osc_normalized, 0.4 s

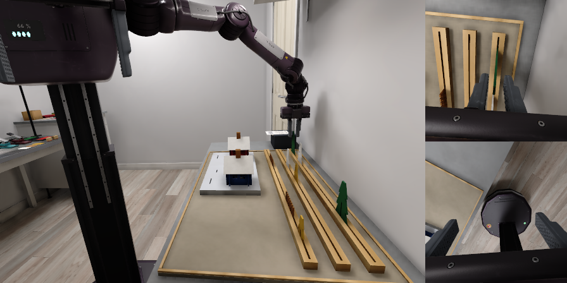R 439 69 378, 0 0 -100, 0 -100 0, 110. L 115 796 113, 0 0 -100, 56 83 0, 21. Base. Camera 739 104 349, -87 41 -27, 45 89 -7

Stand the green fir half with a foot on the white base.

[-0.002, -0.002, 0.001, 0.000, 0.000, 0.000, -1.00, -0.002, -0.002, -0.025, 0.000, 0.000, 0.000, 0.62, 0.000, 0.000, 0.000]
